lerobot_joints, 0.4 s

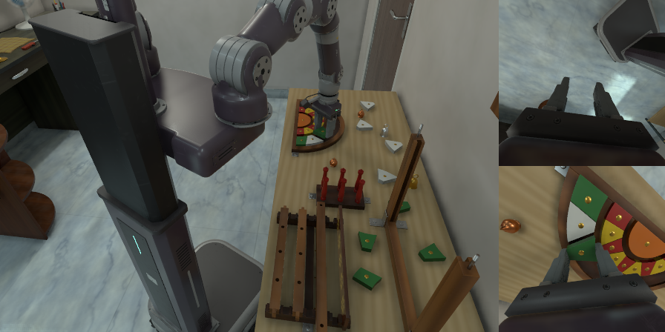R joints 0 69 13 75 0 23 19, 510 -188 52, 0 0 -100, 33 94 0, 49. L joints 65 26 38 126 0 -10 65, 151 384 151, 0 0 -100, -76 -65 0, 47. Torso joints 802. Base. Camera -438 -603 745, 59 48 -65, 60 -80 -4
{"right_j1.pos": 0.1, "right_j2.pos": 68.6, "right_j3.pos": 13.5, "right_j4.pos": 74.6, "right_j5.pos": 0.4, "right_j6.pos": 23.3, "right_j7.pos": 18.9, "right_grip.pos": 52, "left_j1.pos": 65.3, "left_j2.pos": 25.6, "left_j3.pos": 38.1, "left_j4.pos": 126.3, "left_j5.pos": -0.3, "left_j6.pos": -9.9, "left_j7.pos": 65.1, "left_grip.pos": 50, "t1.pos": 802.1, "forward.pos": 0.0, "left.pos": 0.0, "turn_left.pos": 0.0}

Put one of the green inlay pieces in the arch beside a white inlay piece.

{"right_j1.pos": -0.1, "right_j2.pos": 71.2, "right_j3.pos": 13.5, "right_j4.pos": 72.6, "right_j5.pos": 0.5, "right_j6.pos": 22.7, "right_j7.pos": 19.0, "right_grip.pos": 46, "left_j1.pos": 65.4, "left_j2.pos": 25.6, "left_j3.pos": 38.1, "left_j4.pos": 126.3, "left_j5.pos": -0.3, "left_j6.pos": -9.9, "left_j7.pos": 65.1, "left_grip.pos": 50, "t1.pos": 802.1, "forward.pos": 0.0, "left.pos": 0.1, "turn_left.pos": 0.0}
